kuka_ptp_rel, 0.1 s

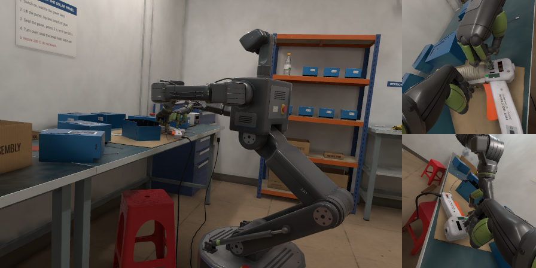R joints 70 22 -58 55 114 -75 -70, 573 -43 777, -2 35 -94, -4 94 35, 0, tips 21 44 80, 17 48 124, 6 43 75, -10 40 66, -22 39 60. L joints 87 26 -91 85 63 -57 42, 590 39 758, 1 0 -100, -90 43 -1, 0, tips 21 -44 80, 18 -45 123, 6 -44 74, -10 -40 66, -23 -39 60. Torso joints 228. Base. Camera -625 1286 965, 60 -79 -12, -79 -61 7

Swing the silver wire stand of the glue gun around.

L: PTP_REL {A1 -0.07, A2 0.56, A3 0.03, A4 0.54, A5 -0.06, A6 0.02, A7 -0.01}
